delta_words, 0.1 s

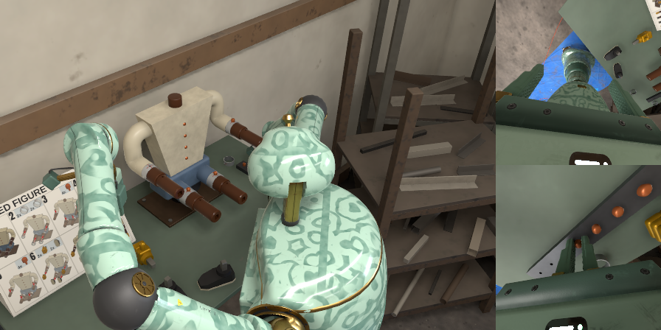R 118 1238 1511, 0 100 0, -28 0 96, 12. L -260 756 754, 0 100 0, 15 0 99, 110. Base. Camera 1268, 1 61 79, 100 -2 0

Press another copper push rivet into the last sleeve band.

R up 1 tipaway 0 close 2 B500500500
